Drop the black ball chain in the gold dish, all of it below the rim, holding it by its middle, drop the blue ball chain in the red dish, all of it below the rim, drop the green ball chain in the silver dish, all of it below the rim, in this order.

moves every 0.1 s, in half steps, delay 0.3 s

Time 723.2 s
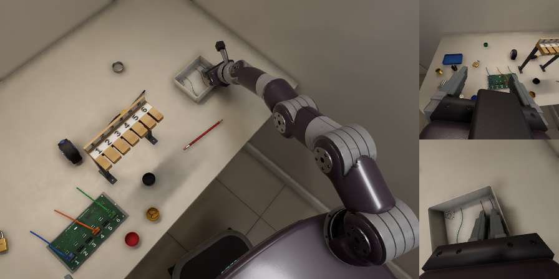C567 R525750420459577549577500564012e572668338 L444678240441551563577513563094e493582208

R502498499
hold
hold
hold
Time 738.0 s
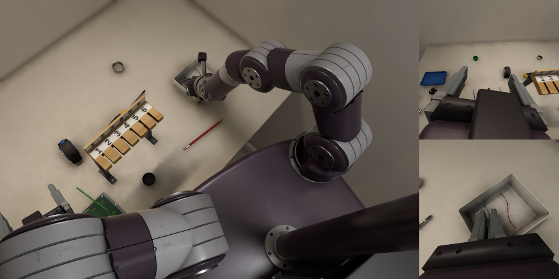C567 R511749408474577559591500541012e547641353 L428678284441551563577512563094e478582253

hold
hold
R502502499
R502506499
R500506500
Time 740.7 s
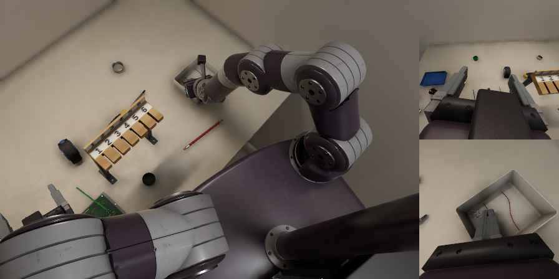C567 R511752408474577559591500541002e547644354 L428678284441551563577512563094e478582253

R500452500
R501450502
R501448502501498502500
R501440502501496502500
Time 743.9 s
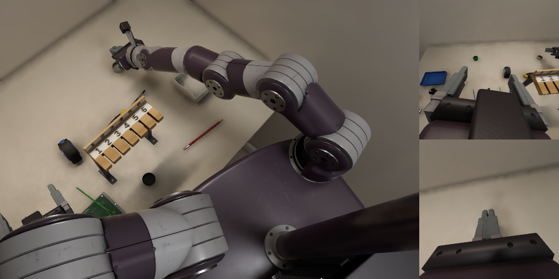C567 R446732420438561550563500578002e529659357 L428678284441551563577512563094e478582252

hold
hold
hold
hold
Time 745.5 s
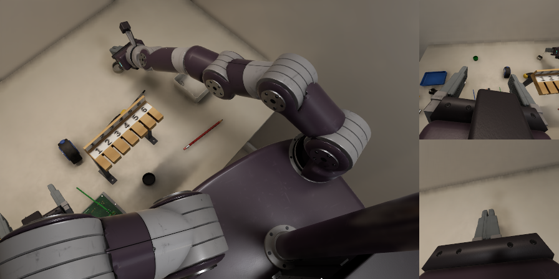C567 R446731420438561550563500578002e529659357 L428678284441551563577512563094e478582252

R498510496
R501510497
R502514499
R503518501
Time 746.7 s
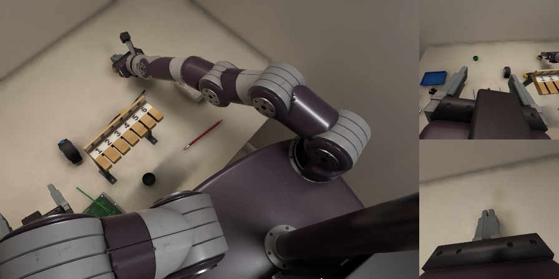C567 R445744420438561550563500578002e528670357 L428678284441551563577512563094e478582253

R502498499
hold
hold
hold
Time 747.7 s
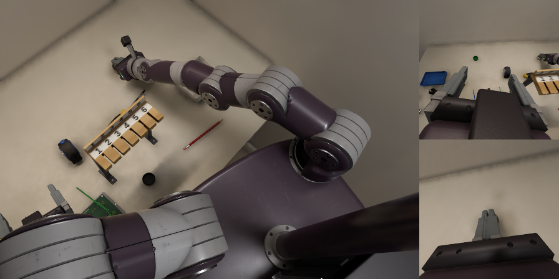C567 R445747420438561550563500578002e528673357 L428678284441551563577512563094e478582252

hold
R502498499501500502510
hold
hold
hold
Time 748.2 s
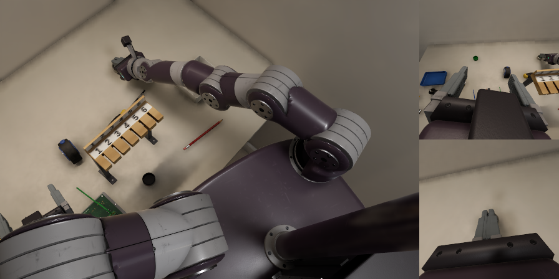C567 R445746420438561550563500578002e528673357 L428678284441551563577512563094e478582252

R504490498500500500506
R507476497
R510458493500500500513
R517442488
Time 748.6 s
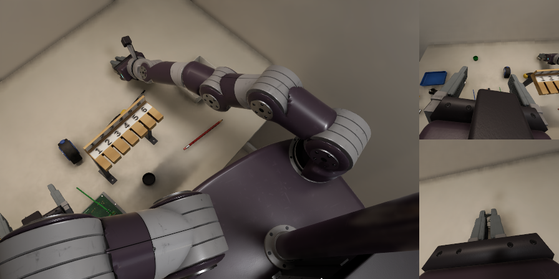C567 R445746420438560550563500578012e529674357 L428678284441551563577512563094e478582252

R523430483500500500518
R528424479
R532426478499500498515
R534434477e520422485 Le502500499
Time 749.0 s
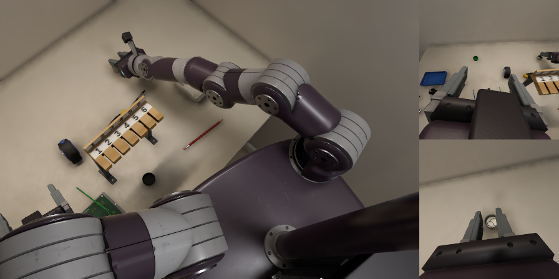C567 R447738418438560550563500578031e531666355 L428679284441551563577512563094e478582252

R529448481500500500506e518438486 Le503500501
R520464487e513458490 Le504500500
R512480493e508478494
R506490498e504492498
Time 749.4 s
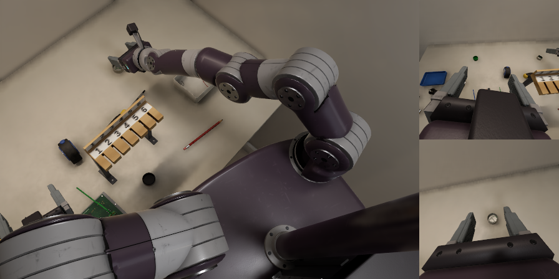C567 R453723413438560550563500578064e536649351 L428679284441551563577512563094e478582253

Re502498499
hold
hold
hold
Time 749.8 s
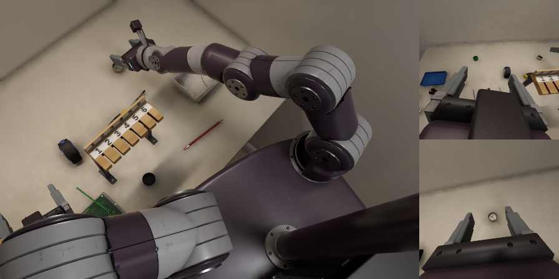C567 R456718411438560550563500578070e539643349 L428678284441551563577512563094e479582253

hold
hold
hold
hold
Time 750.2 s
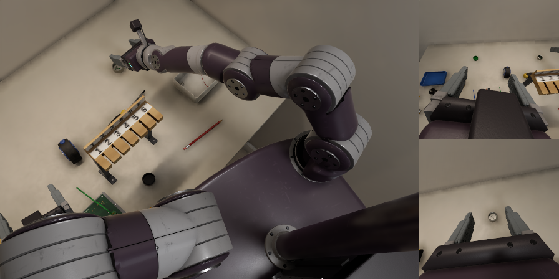C567 R456718411438560550563500578070e539643349 L428678284441551563577512563094e479582253

hold
hold
hold
hold
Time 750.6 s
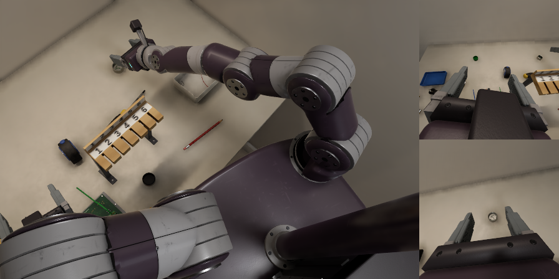C567 R456718411438560550563500578070e539643349 L428678284441551563577512563094e479582253

done
